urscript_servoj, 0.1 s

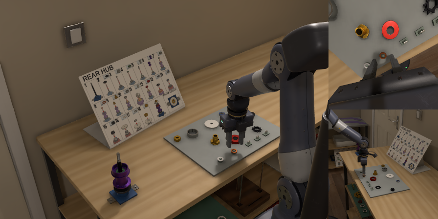R joints 17 24 101 0 54 0, 421 -112 59, 0 0 -100, -29 -96 0, 38. Torso joints 426. Base. Camera -348 741 938, 69 -49 -54, -60 -80 -4
servoj([0.3017, 0.4274, 1.7709, 0.0004, 0.9431, -0.0059])
rq_move(166)
set_torso([0.426])
set_base([0.000, 0.000, 0.0000])

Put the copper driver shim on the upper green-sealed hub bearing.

servoj([0.3032, 0.4421, 1.7779, -0.0002, 0.9212, -0.0074])
